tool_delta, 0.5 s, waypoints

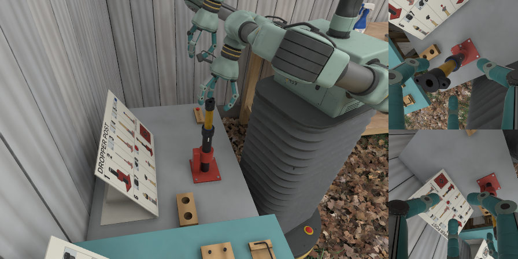R 15 389 874, -29 95 -8, 56 10 -82, 50, tips 0 -33 146, 29 16 146, -29 16 146. L 74 476 693, -28 94 -20, -13 17 98, 83, tips 0 50 147, 43 -25 147, -43 -25 147. Base. Camera 799, 2 66 75, 100 -3 0

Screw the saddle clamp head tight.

R500500500500500500499t500500500i500500500m500500500 L455512485500500500501t500500500i500500500m499500500 B500500500
